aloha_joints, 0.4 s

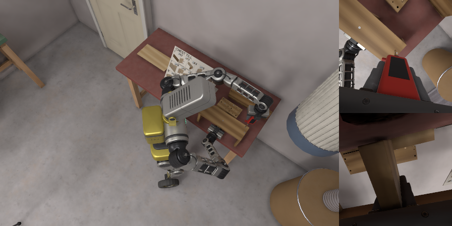R joints 57 14 -124 87 116 61 -46, 425 89 77, 71 70 0, -70 71 0, 18. L joints 108 -2 -100 50 110 -95 124, 528 -14 333, -1 1 -100, 96 -29 -1, 42. Torso joints 477. Base. Camera -17 -509 1580, 4 43 -90, 99 -12 -2
[1.879, -0.028, -1.742, 0.875, 1.921, -1.649, 2.163, 0.38, 0.990, 0.249, -2.162, 1.524, 2.021, 1.063, -0.807, 0.16, 0.477, 0.000, 0.000, 0.000]

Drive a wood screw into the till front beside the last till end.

[1.964, 0.270, -1.759, 1.076, 1.938, -1.706, 2.067, 0.29, 0.989, 0.249, -2.161, 1.525, 2.020, 1.064, -0.810, 0.00, 0.478, 0.000, 0.000, 0.000]
